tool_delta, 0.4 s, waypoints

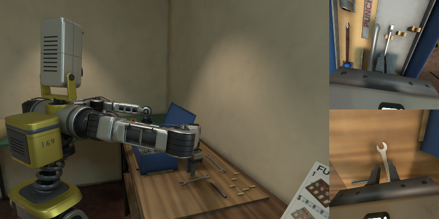R 133 483 810, 0 100 0, -41 0 91, 23. L -94 463 1063, 4 99 -13, -95 0 -30, 3. Base. Camera 549, 0 22 98, 100 -2 0

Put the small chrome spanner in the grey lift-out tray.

R499501505500500500510 L500500501500500500497 B500500500
